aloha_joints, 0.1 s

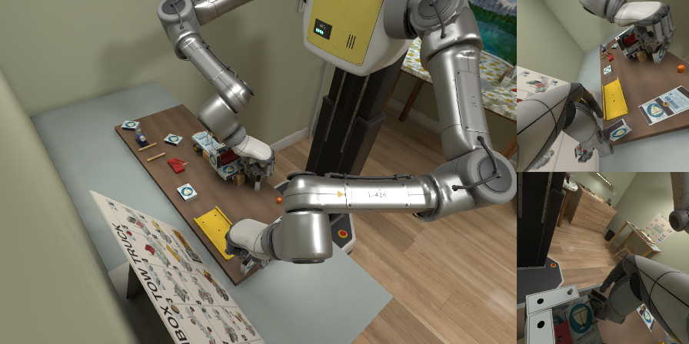R joints 68 27 -84 101 103 -53 -57, 450 80 912, -4 3 -100, -67 74 5, 15, tips 15 28 135, 17 72 136, 7 47 80, -11 44 71. L joints 37 51 -37 91 90 -65 -47, 644 272 932, 1 -4 -100, -26 97 -5, 13, tips 16 -30 122, 18 -72 123, 7 -47 81, -11 -43 71. Torso joints 844. Base. Camera 879 525 1535, -49 -51 -70, -77 64 7
[0.642, 0.893, -0.644, 1.590, 1.566, -1.126, -0.824, 0.13, 0.016, -0.030, 0.122, 0.018, -0.072, 0.123, 0.007, -0.047, 0.081, -0.011, -0.043, 0.071, 1.185, 0.475, -1.460, 1.766, 1.789, -0.926, -1.001, 0.15, 0.015, 0.028, 0.135, 0.017, 0.072, 0.136, 0.007, 0.047, 0.080, -0.011, 0.044, 0.071, 0.844, 0.000, 0.000, 0.000]

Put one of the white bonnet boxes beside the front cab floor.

[0.642, 0.893, -0.644, 1.590, 1.566, -1.126, -0.824, 0.13, 0.017, -0.030, 0.122, 0.017, -0.071, 0.123, 0.007, -0.047, 0.081, -0.011, -0.044, 0.070, 1.176, 0.470, -1.465, 1.761, 1.781, -0.921, -1.005, 0.13, 0.015, 0.030, 0.135, 0.016, 0.071, 0.136, 0.007, 0.048, 0.079, -0.011, 0.044, 0.071, 0.844, 0.000, 0.000, 0.000]
